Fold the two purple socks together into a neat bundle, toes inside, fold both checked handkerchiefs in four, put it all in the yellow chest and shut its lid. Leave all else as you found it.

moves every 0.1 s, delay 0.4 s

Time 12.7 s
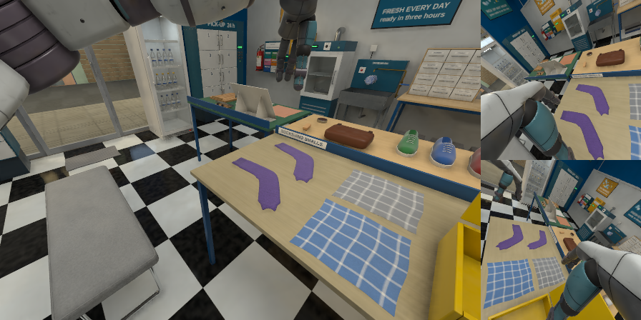C531 R634506306500600500499500600119t521486652i530630654m506630655e677537218 L533518379500600500502500400119t521514652i530370654m506370654e429499319 E500532

B502509481
B503514468
B505519457
B506523447
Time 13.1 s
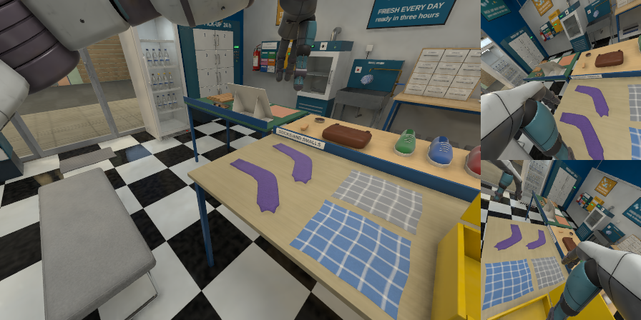C531 R634506306500600500499500600119t521486652i530630654m506630655e676537219 L533518379500600500502500400119t521514652i530370654m506370654e428499320 E500532

B508527438
B508530431
B509533425
B510535421
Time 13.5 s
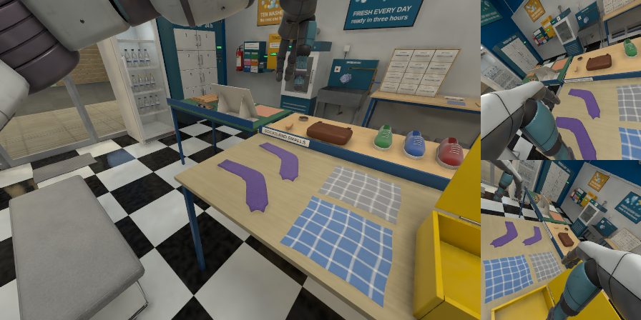C531 R634506306500600500499500600119t521486652i530630654m506630655e677537222 L533518379500600500502500400119t521514652i530370654m506370654e427499318 E500532

B511535418
B510535418
B510534420
B510533424
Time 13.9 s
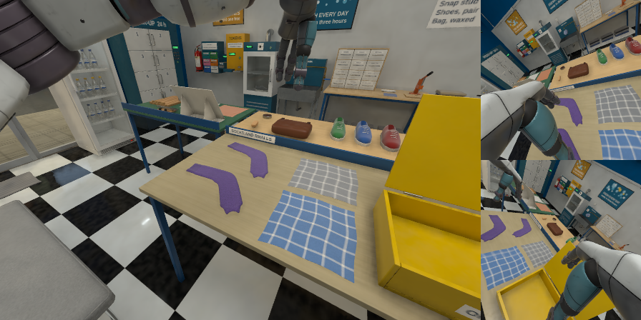C531 R634506306500600500499500600119t521486652i530630654m506630655e677537223 L533518379500600500502500400119t521514652i530370654m506370654e426499317 E500532

B509531428
B507528435
B506525443
B505521453
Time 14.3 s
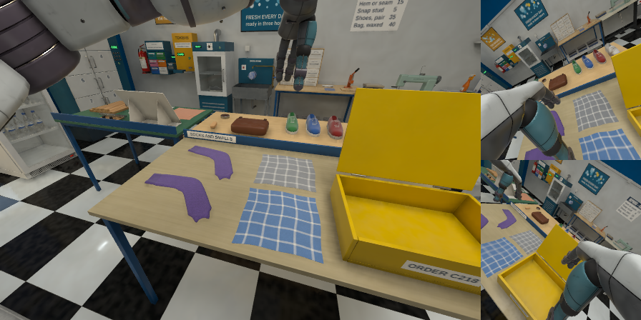C531 R634506306500600500499500600119t521486652i530630654m506630655e677538223 L533518379499600500502500400119t521514652i530370654m506370654e427499318 E500532

B504516464
B503510475
B502505487
hold
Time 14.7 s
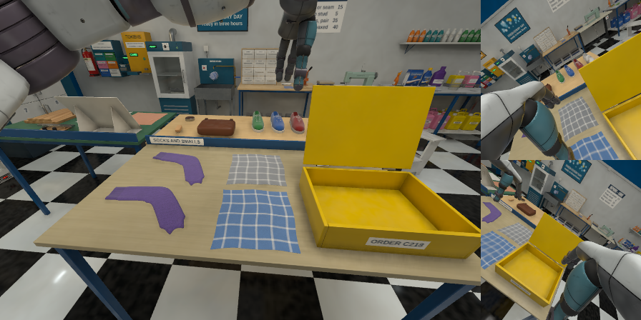C531 R634506306500600500499500600119t521486652i530630654m506630655e677538222 L533518379499600500502500400119t521514652i530370654m506370654e428499319 E500532

hold
hold
hold
hold
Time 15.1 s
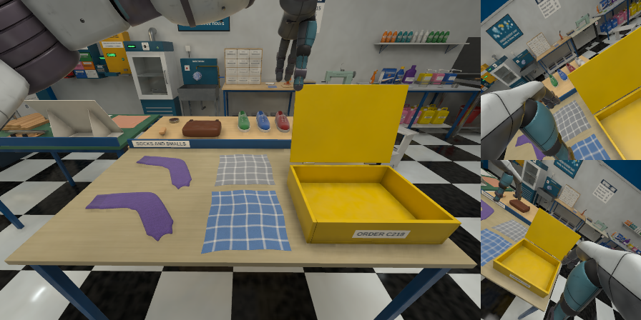C531 R634506306500600500499500600119t521486652i530630654m506630655e676537219 L533518379499600500502500400119t521514652i530370654m506370654e429499320 E500532

Li501500500
Li502500500m501500500
Li503500500m502500500
Lm503500500
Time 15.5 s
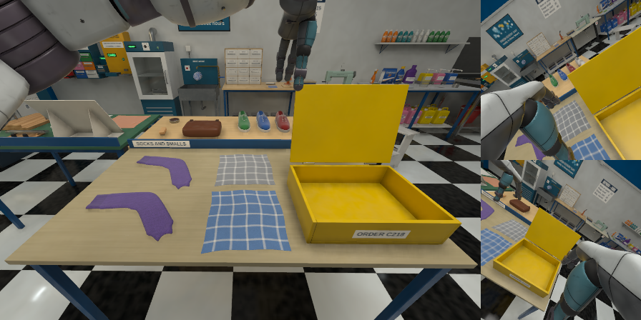C531 R634506306500600500499500600119t521486652i530630654m506630655e676537219 L533518379500600500502500400119t521514652i530370654m506370654e428499320 E500532

hold
hold
hold
hold
hold
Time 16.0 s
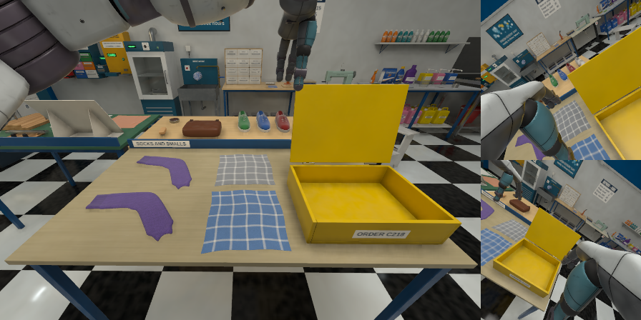C531 R634506306500600500499500600119t521486652i530630654m506630655e676537219 L533518379500600500502500400119t521514652i533371654m508370654e428499320 E500532

Ri501500500
Ri502500500m501500500
Ri503500500m502500500
Rm503500500
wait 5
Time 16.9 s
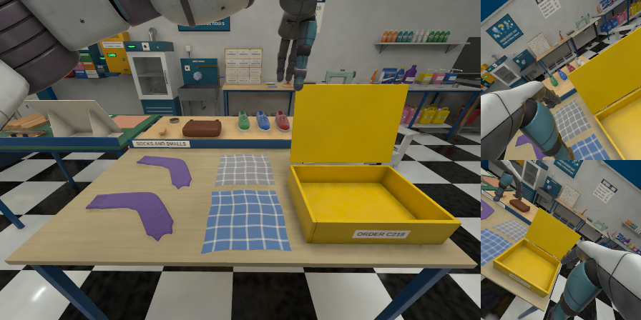C531 R634506306500600500499500600119t521486652i533629654m508630655e676537219 L533518379500600500502500400119t521514652i533371654m509370654e428499320 E500532

hold
R500501500
R500501501
R500502502
R499503502500500501500
R499504502500501501500
R499504502500501501500
R498504503
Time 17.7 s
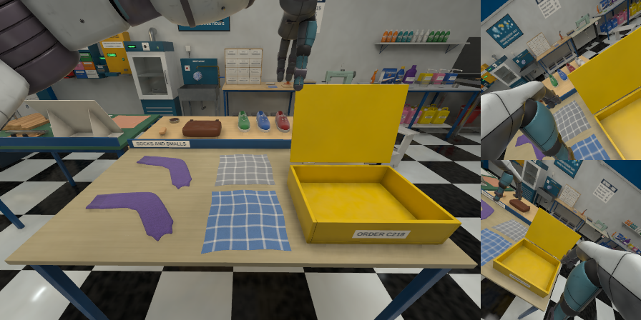C531 R634506306500600500499500600119t521486652i533629654m509630655e676538219 L533518379500600500502500400119t521514652i533371654m509370654e428499320 E500532

R498505504500500501500
R498505504
R498506505500501502500
R497507505500501502500
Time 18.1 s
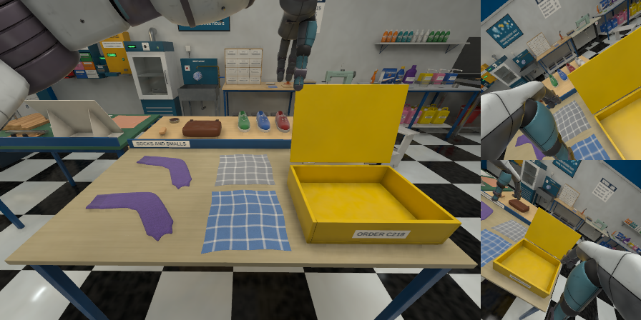C531 R634507307499600500500500600119t521486652i533629654m509630655e676539219 L533518379500600500502500400119t521514652i533371654m509370654e428499320 E500532

R496508505500501502500e500507505 Le500500500
R496507506e499507505
R495507507500500502500e500507505
R494509508500500502500e500507506 Le500500500
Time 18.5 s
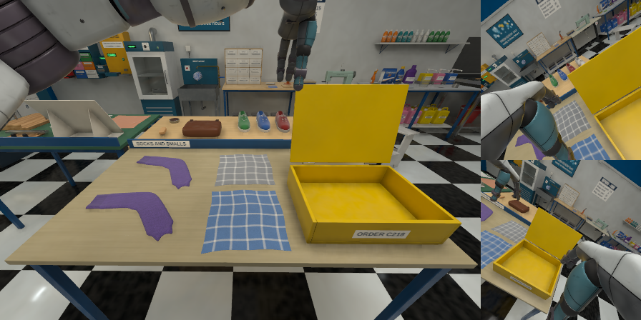C531 R633510309497600500501500600119t521486652i533629654m509630655e676540219 L533518379500600500502500400119t521514652i533371654m509370654e428499320 E500532

R494510509500501502500e500506506
R493509509500501502500e500506507 Le500500500
R492509509500500502500e500505507
R491508509500500502500e500506509
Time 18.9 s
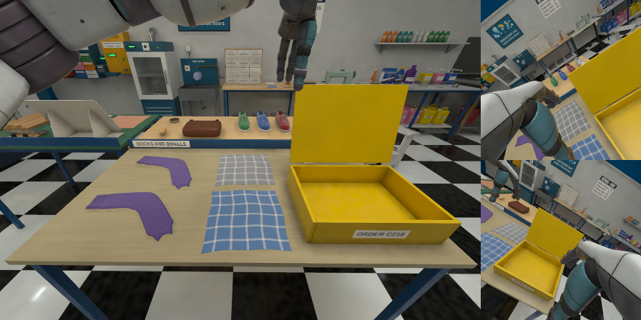C531 R631513311495600499501501600119t521486652i533629654m509630655e676542221 L533518379500600500502500400119t521514652i533371654m509370654e428499320 E500532

R490508509500500502500e500506508
R489508509e500507509
R488509510500500502500e499505511
R487508511e499505512
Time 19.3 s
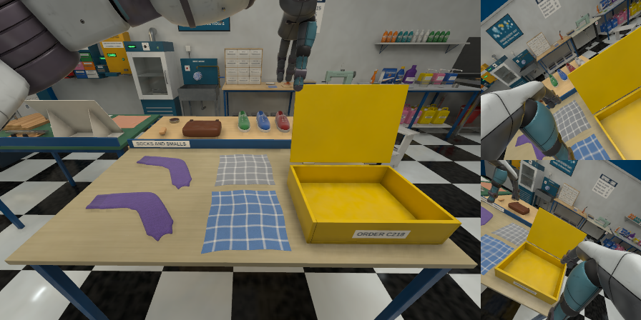C531 R627517316492600499502501600119t521486652i533629654m509630655e676545224 L533519379500600500502500400119t521514652i533371654m509370654e428499320 E500532

R486508511500499501500
R485508511500499501500e499504511
R484507511500499502500e499502510
R484507511e498501512
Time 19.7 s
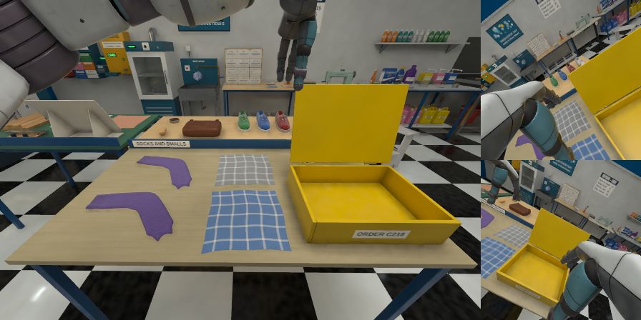C531 R623520319489599499502501600119t521486652i533629654m509630655e676546227 L533518379500600500502500400119t521514652i533371654m509370654e428499320 E500532

R483506511500499501500e499501511
R482507511e499498509
R482506510501499500500e498497510
R481505510501499500500e498497511
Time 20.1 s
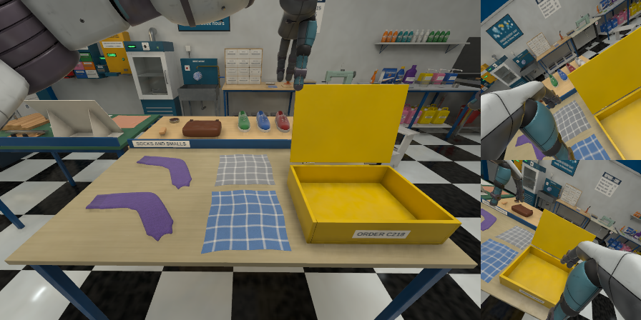C531 R616524324488599498501502600119t521486652i533629654m509630655e675548233 L533518379500600500502500400119t521514652i533371654m509370654e428499320 E500532

R481505509e498495510
R481505509500499500500e498493510
R481505509500498500500e498494510
R481504508e497495512
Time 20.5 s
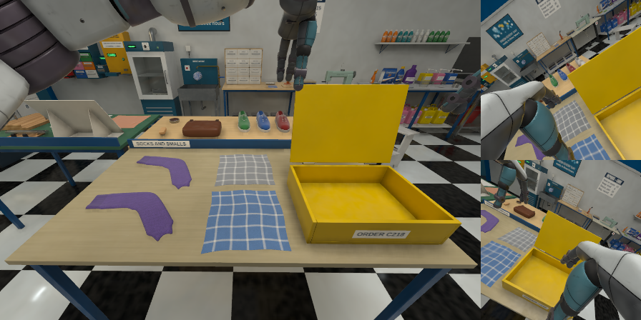C531 R609527328488599499500501600119t521486652i533629654m509630655e673547239 L533518379500600500502500400119t521514652i533371654m509370654e428499320 E500532

R481503507501499500500e497494511
R481503507501499499500e498491509
R482504506e498489507
R483503506500499499500e498489508
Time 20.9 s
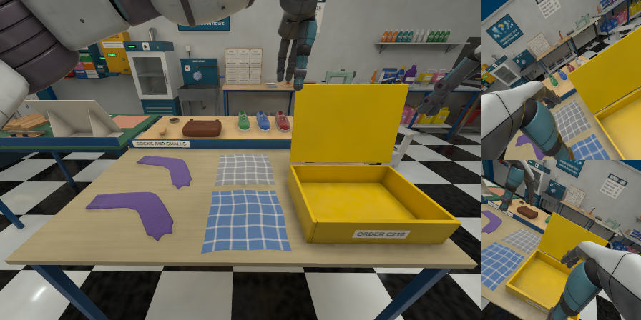C531 R602528331488599498498502600119t521486652i533629654m509630655e673545242 L533518379500600500502500400119t521514652i533371654m509370654e428499320 E500532

R483503505500499499500e498491509
R484503505501499498500e497490508 Le501500500
R485503504e497490506
R486502503500499498500e497490506
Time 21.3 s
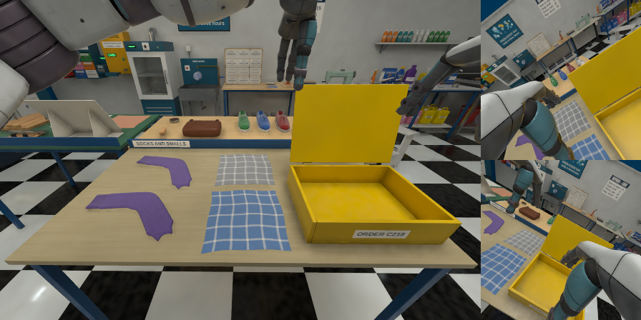C531 R594530334489599498497502600119t521486652i533629654m509630655e671542247 L533518379500600500502500400119t521514652i533371654m509370654e428499320 E500532

R487502503e497489506
R488503503501500498500e497490505
R489502503501500498500e498489503
R489503502e498490503
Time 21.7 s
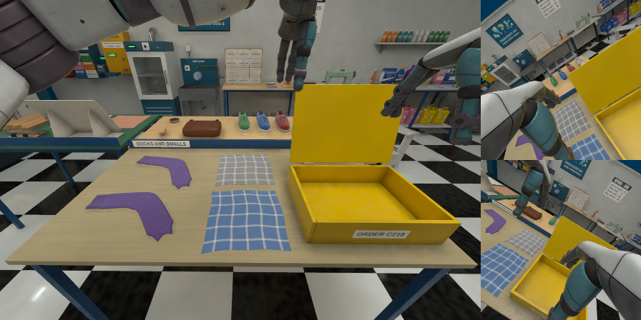C531 R587531336492600499496501600119t521486652i533629654m509630655e670538250 L533519379500600500502500400119t521514652i533371654m509370654e428499320 E500532

R490501502500500499500e497489504
R491502502501500498500e498491503
R492502501501500498500e498491502
R493501501e497490502
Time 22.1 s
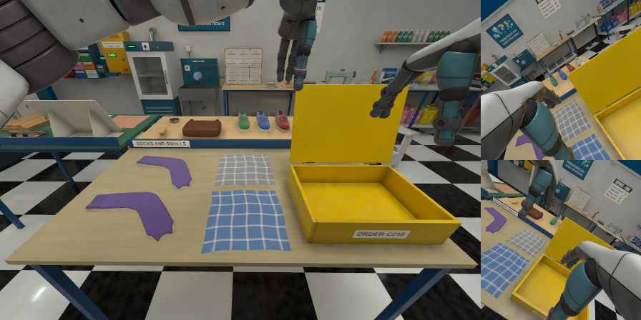C531 R583532337495600499495501600119t521486652i533629654m509630655e669533253 L533518379500600500502500400119t521514652i533371654m509370654e428499320 E500532

R495501501500500499500e498491501
R496502501500500498500e498493502
R496501500e499493500
R496501500501501499500e499493499
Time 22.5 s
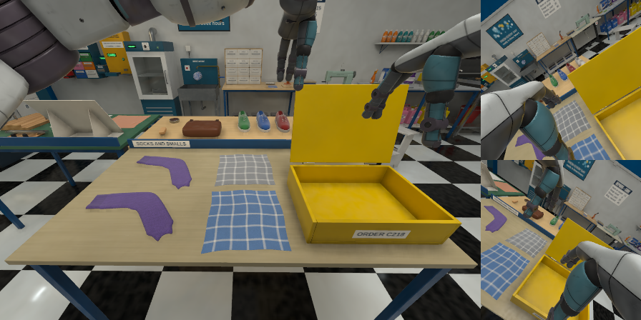C531 R579533338497600499495501600119t521486652i533629654m509630655e668529254 L533518379500600500502500400119t521514652i533371654m509370654e428499320 E500532

R497501500e498494500
R497501500500500499500e499496501
R498501501e499496501
R499500501500500499500
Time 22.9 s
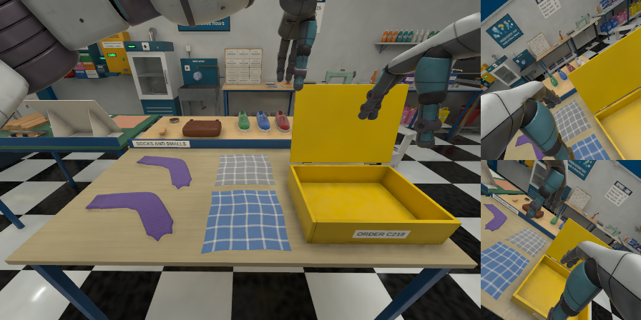C531 R577534338499600499496501600119t521486652i533629654m509630655e667526254 L533518379500600500502500400119t521514652i533371654m509370654e428499320 E500532

hold
R499501500
hold
R500500500
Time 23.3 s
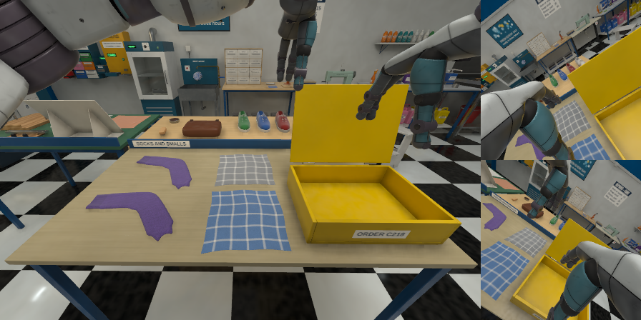C531 R576534339500600500496500600119t521486652i533629654m509630655e667524255 L533518379500600500502500400119t521514652i533371654m509370654e428499320 E500532

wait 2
R496502502t500503501i501494501m500497500 L490508500500497500500t500497501i501506501m500504500
R491504505t500506501i501490501m500493500 L479517501500493500500t500494501i501510501m500507500
R486507507500499500500t500509501i500489500m500490500 L468526502500491500500t500491501i500511500m500510500
R483507509t500510501i500490500m500489500 L461530503500491500500t500490500i500510500m500510500
